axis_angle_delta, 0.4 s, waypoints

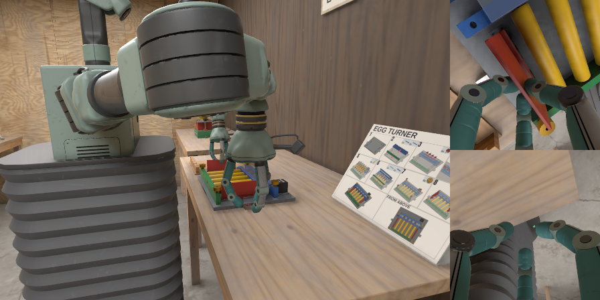R 340 -297 164, 0 0 -100, -81 -59 0, 30, tips 0 -23 147, 20 12 147, -20 12 147. L 425 383 79, -2 -33 -94, 3 -94 33, 7, tips 0 7 146, 11 -8 146, -11 -8 146. Base. Camera 170 -808 387, 22 95 -21, 97 -23 -2

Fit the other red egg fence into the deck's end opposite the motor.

right position: 0.0 0.0 0.0; rotation: 0.99 -0.01 -0.10 0.1; gripper: 3.0; thumb: 0.0 0.0 0.0; index: 0.1 0.0 0.0; middle: -0.1 0.0 0.0
left position: 0.1 -0.1 -0.7; rotation: -0.95 0.01 0.30 0.3; gripper: 0.0; thumb: 0.0 -1.4 -0.8; index: -0.6 1.1 -0.5; middle: 0.6 1.0 -0.5
base: 0.0 0.0 0.0
